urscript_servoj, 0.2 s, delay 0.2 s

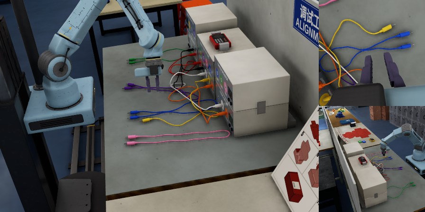R joints -29 44 -62 120 19 38 41, 461 -186 111, -6 -39 -92, -99 13 1, 24. Torso joints 486. Base. Camera 380 -1637 889, 5 86 -51, 99 -13 -11
servoj([-0.5069, 0.7609, -1.0770, 2.0967, 0.3343, 0.6566, 0.7180])
rq_move(172)
set_torso([0.486])
set_base([0.000, 0.000, 0.0000])

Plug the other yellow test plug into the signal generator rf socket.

servoj([-0.4030, 0.9675, -1.2058, 1.9741, 0.3282, 1.0835, 1.0552])
